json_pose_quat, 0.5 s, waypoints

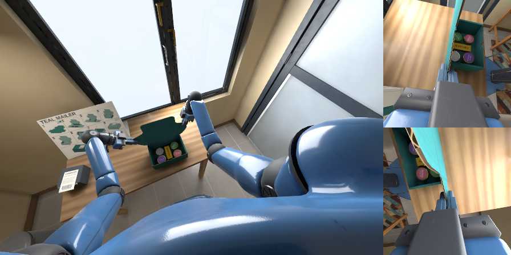R 590 -124 180, -2 34 -94, 100 7 0, 6. L 566 192 165, 6 -71 -70, -100 -8 0, 6. Base. Camera 99 -22 862, 54 -17 -82, -30 -95 0
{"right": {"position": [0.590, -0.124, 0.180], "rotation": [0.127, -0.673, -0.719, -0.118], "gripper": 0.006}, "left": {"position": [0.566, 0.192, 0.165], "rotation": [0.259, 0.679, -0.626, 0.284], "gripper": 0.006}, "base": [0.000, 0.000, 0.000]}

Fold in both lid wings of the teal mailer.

{"right": {"position": [0.573, -0.121, 0.180], "rotation": [0.102, -0.797, -0.579, -0.140], "gripper": 0.000}, "left": {"position": [0.545, 0.186, 0.164], "rotation": [0.200, 0.785, -0.486, 0.328], "gripper": 0.000}}
